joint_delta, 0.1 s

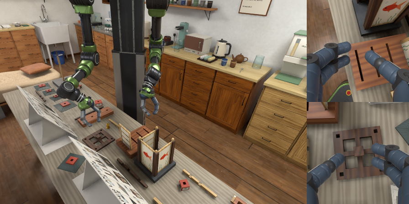R joints -1 -4 89 47 -101 27, 448 -77 131, 34 44 -83, 81 -59 2, 40, tips 0 -29 146, 12 28 147, -12 28 147. L joints 6 -37 121 34 -39 86, 374 251 190, 51 34 -79, 55 -84 0, 21, tips 0 19 146, 12 -18 147, -12 -19 147. Torso joints 779. Base. Camera 1198 355 795, -84 -10 -54, -14 99 4

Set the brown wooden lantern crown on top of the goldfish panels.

R498518446481511464500t500500500i500500500m500500500 L500500500500500500499t500500500i500500500m500500500 B500500500
